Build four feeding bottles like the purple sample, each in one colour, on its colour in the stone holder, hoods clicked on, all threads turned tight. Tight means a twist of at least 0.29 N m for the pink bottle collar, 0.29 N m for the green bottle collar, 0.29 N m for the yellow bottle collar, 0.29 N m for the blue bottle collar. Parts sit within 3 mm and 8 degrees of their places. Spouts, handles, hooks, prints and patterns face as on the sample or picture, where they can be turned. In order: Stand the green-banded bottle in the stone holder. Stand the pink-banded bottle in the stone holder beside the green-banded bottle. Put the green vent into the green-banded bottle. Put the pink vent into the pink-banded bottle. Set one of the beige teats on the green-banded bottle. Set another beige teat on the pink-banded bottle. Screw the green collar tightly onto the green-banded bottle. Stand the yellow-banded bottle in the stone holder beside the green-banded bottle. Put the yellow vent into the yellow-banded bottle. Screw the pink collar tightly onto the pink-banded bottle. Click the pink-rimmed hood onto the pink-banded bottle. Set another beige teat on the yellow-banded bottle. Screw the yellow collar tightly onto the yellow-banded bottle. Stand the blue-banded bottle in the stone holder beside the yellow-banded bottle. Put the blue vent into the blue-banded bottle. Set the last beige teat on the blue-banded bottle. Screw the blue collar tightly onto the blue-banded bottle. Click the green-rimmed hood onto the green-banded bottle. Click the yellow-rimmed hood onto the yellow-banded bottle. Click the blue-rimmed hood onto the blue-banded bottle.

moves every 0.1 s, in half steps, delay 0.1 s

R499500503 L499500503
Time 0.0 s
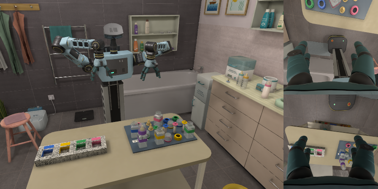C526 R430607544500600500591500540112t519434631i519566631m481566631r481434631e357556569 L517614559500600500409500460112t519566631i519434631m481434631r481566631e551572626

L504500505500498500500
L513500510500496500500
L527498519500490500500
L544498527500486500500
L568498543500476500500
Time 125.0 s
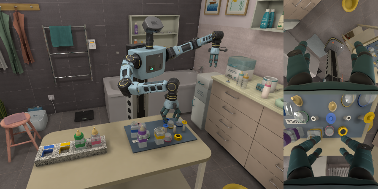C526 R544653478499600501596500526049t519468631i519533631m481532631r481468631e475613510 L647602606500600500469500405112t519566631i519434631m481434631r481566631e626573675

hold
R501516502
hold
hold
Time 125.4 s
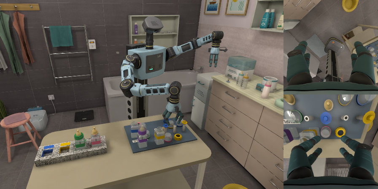C526 R546657478500600500596500527049t519468631i519533631m481532631r481468631e478615511 L647601606500600500469500405112t519566631i519434631m481434631r481566631e626573675

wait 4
R496500500
hold
hold
hold
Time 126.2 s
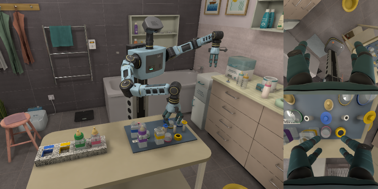C526 R546658478500600500596500527049t519468631i519533631m481532631r481468631e478615511 L647602606500600500469500405112t519566631i519434631m481434631r481566631e626573675

B500499500
B496491500
B491476500
B486463500
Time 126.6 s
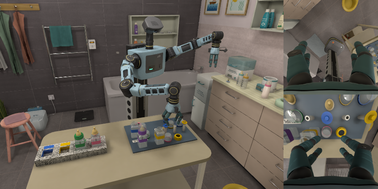C526 R545658478499600500596500527049t519468631i519533631m481532631r481468631e476615510 L646602605499600500469500405112t519566631i519434631m481434631r481566631e625573674

B484457500
B485461500
B490473500
hold
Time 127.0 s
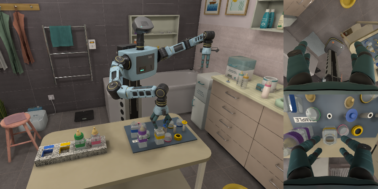C526 R525658470501600501596499527049t519468631i519533631m481532631r481468631e460615504 L626600598501600500469501405112t519566631i519434631m481434631r481566631e609573668

hold
hold
hold
hold
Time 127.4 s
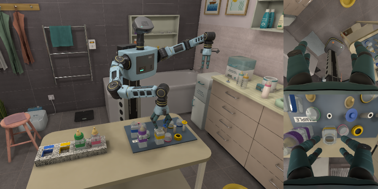C526 R528658471500600500596500527049t519468631i519533631m481532631r481468631e458615503 L629602599499600500469500405112t519566631i519434631m481434631r481566631e607573667

hold
hold
hold
hold
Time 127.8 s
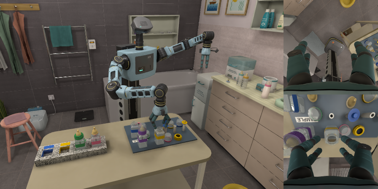C526 R526658471500600500596500527049t519468631i519533631m481532631r481468631e458615503 L627601598500600500469500405112t519566631i519434631m481434631r481566631e607573667

hold
hold
hold
hold
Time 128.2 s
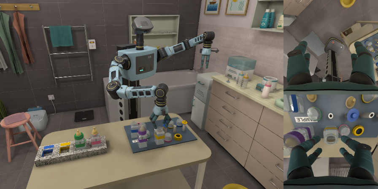C526 R526658471500600500596500527049t519468631i519533631m481532631r481468631e458615503 L627602598500600500469500405112t519566631i519434631m481434631r481566631e607573667

R499504503t500503500i500497500m500496500r500503500
R499508503t500505500i500495500m500495500r500505500
R499512503m500495500r500505500
R499514503500498500500t500504500i500495500m500495500r500505500
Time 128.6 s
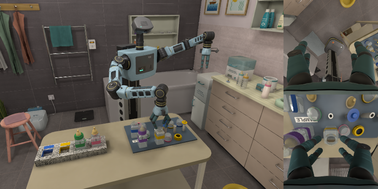C526 R527658471500600500596500527043t519471631i519530631m481529631r481470631e458615503 L627602598500600500469500405112t519566631i519434631m481434631r481566631e607573667

R499512503t500502500
Rt500505499i500491498m500491498r500509498
Rt500501500i500498500m500497500r500503500
Rt500504500i500493499m500493499r500507499
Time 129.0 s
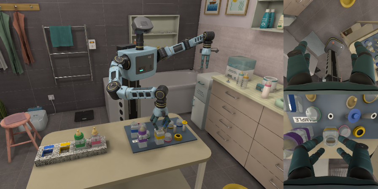C526 R527660471500600500596500528032t519475630i519524630m481523630r481477630e458616504 L627602598500600500469500405112t519566631i519434631m481434631r481566631e607573667

Rt500499501i500503501m500503501r500497501
Ri500503501
R496506502
R496516502
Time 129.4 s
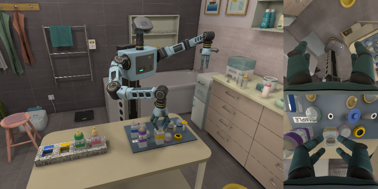C526 R527660471500600500596500528033t519475631i519524631m481524631r481476631e458616504 L627602598500600500469500405112t519566631i519434631m481434631r481566631e607573667

R498524501
R498526501m500501500
R498520501497500499500
hold
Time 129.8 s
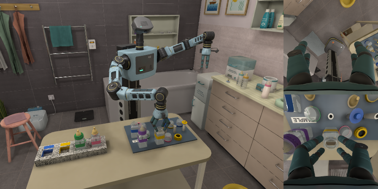C526 R527664471500600500596500527035t519475631i519525631m481525631r481475631e458617504 L627602598500600500469500405112t519566631i519434631m481434631r481566631e607573667

hold
hold
hold
Rt500505500i500495500m500495500r500505500
hold
